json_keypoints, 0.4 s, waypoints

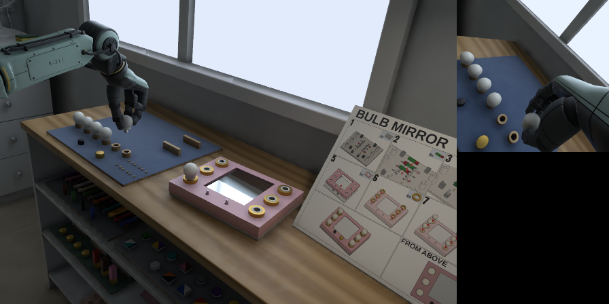R 524 117 113, 0 0 -100, 93 38 0, 26, tips 19 34 148, 31 78 150, 8 79 149, -13 51 68. Base. Camera -21 -716 498, 69 58 -43, 67 -74 9
{"arm": {"points": [524.5, 116.4, 233.3, 503.1, 108.2, 113.3, 545.6, 125.6, 113.3], "thumb": [19.0, 33.8, 148.3], "index": [30.7, 78.2, 149.7], "middle": [7.7, 79.4, 149.2], "ring": [-13.3, 51.1, 67.5]}, "base": [0.0, 0.0, 0.000]}

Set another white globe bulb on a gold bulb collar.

{"arm": {"points": [530.4, 19.7, 258.3, 516.8, 11.3, 138.4, 542.5, 28.4, 138.2], "thumb": [20.1, 47.7, 145.3], "index": [29.8, 71.5, 147.8], "middle": [7.6, 73.5, 147.3], "ring": [-13.3, 50.6, 68.3]}}
